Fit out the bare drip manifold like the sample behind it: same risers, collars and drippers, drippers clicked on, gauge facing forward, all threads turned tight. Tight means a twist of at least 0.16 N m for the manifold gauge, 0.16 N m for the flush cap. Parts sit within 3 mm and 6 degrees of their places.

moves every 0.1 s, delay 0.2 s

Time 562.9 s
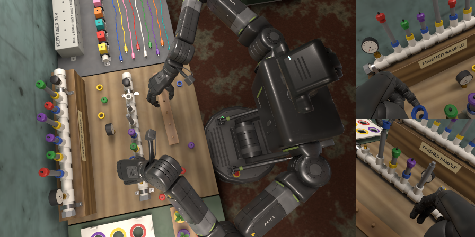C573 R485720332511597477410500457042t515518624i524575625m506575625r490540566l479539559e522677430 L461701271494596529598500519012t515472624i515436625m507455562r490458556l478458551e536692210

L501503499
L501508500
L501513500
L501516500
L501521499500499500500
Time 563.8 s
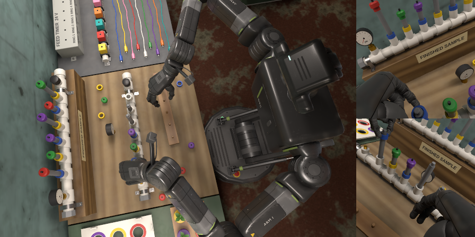C573 R485720332511597477410500457042t515518624i524575625m506575625r490540566l479539559e522677430 L461711271495596529598500519012t515472624i515436625m507455562r490458556l478458551e538697208

L502529500
L502522500
L501515500
hold
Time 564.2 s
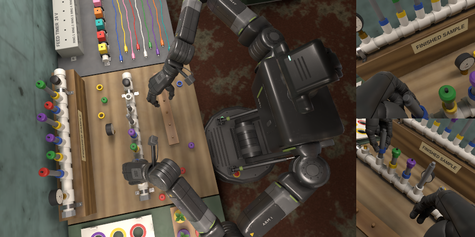C573 R485720332511597477410500457042t515518624i524575625m506575625r490540566l479539559e522677430 L461724271495596529598500519012t515472624i515436625m507455562r490458556l478458551e541705208

hold
L501499500
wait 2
Lt500494499i501506499
L501500500t500499500i500501500
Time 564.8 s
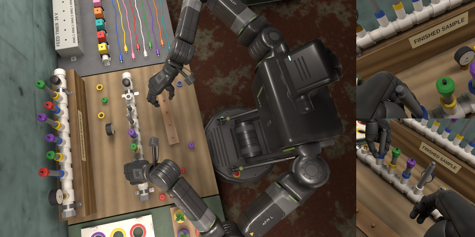C573 R485720332511597477410500457042t515518624i524575625m506575625r490540566l479539559e522677430 L461727271494596529598500519012t515472624i515436625m507455562r490458556l478458551e541706208

Lt500501500i500499500
Lt500502500i500499500
Lt500502500i500498500
Lt500503500i500497500
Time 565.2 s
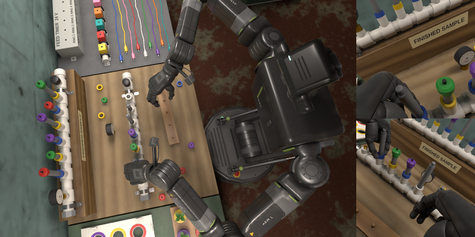C573 R485720332511597477410500457042t515518624i524575625m506575625r490540566l479539559e522677430 L461727271494596529598500519014t515473624i515434626m507455562r490458556l478458551e541706208

Lt500506500i500493500m500501504r500500503l500501501
L502494498t500505500m500501506r500501504l501502505
L502483496t500503500m500500506r500503504l500501504e500489497
L502468494499500500500m500500506r500501505l500501503
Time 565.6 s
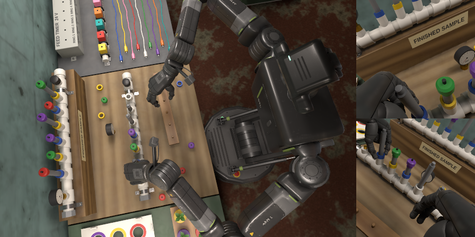C573 R485720332511597477410500457042t515518624i524575625m506575625r490540566l479539559e522677430 L461727271495596529598500519021t515478624i515429626m507456564r490458558l478459552e541706208

L501454496498500500500t500501500m500500506l500500502
L501447500496501499500r500500504
L498445504495501499500r500500502l500500502
L493452509494501499500r500500502
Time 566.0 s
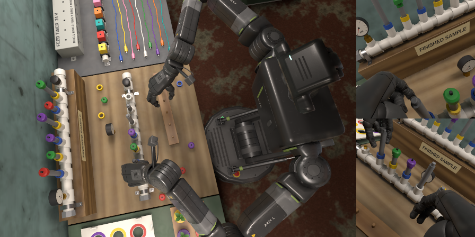C573 R485720332511597478410500457042t515518624i524575625m506575625r490540566l479539559e522677430 L461715269495596527598500519023t515480624i515426626m507456573r490459563l478460556e540700207

L485466518494500499500l500500502
L478486528494500499500r500500501l501500501
L471504536493500499500l501500501e474486541
L468518539493501499500
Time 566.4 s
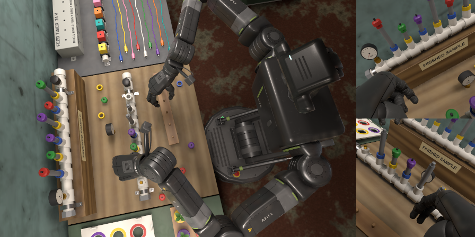C573 R485720332511597478410500457042t515518624i524575625m506575625r490540566l479539559e522677430 L456699275497598519598500518024t515480624i515426626m507456574r490459566l478460559e530687218

L467524539492501499500l500501501
L468527538493501499500
L469528537493500500500
L470530536494500500500
